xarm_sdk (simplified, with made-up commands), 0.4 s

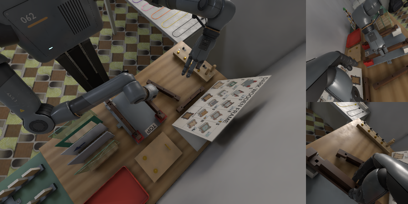R 387 133 73, 2 -12 -99, -5 99 -12, 12, tips 17 29 123, 24 58 124, 6 57 124, -14 42 57. L 450 344 245, 1 0 -100, -35 94 -1, 96, tips 17 13 122, 29 -106 123, 6 -107 125, -13 -40 67. Base. Camera 604 -61 805, -23 26 -94, 67 74 4
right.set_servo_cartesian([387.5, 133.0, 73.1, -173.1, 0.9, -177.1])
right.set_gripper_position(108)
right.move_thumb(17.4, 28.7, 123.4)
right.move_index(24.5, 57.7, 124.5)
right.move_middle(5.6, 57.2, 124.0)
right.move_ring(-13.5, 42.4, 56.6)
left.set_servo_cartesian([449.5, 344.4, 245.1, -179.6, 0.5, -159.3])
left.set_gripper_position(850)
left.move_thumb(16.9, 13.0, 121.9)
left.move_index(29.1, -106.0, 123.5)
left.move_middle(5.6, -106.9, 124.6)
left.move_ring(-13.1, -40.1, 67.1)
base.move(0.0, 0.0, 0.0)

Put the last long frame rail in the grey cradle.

right.set_servo_cartesian([388.3, 138.1, 71.4, -173.8, 0.8, -177.1])
right.set_gripper_position(0)
right.move_thumb(19.7, 52.8, 115.0)
right.move_index(23.5, 44.0, 119.1)
right.move_middle(5.6, 47.1, 119.2)
right.move_ring(-13.3, 41.7, 57.0)
left.set_servo_cartesian([450.1, 344.4, 244.9, -179.6, 0.5, -159.3])
left.move_thumb(16.8, 12.6, 122.0)
left.move_ring(-12.9, -39.8, 67.5)
base.move(0.1, 0.0, 0.0)
